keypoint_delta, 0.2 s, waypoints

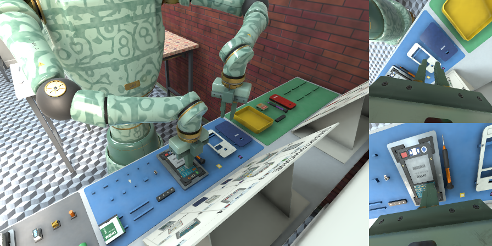R 9 516 417, 0 100 -1, 80 1 60, 0. L 141 429 550, 0 100 -1, 92 -1 -40, 20. Base. Camera 542, -1 64 76, 100 1 0

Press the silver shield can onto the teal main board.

R494490499500501500500501500 L500500500 B500500500
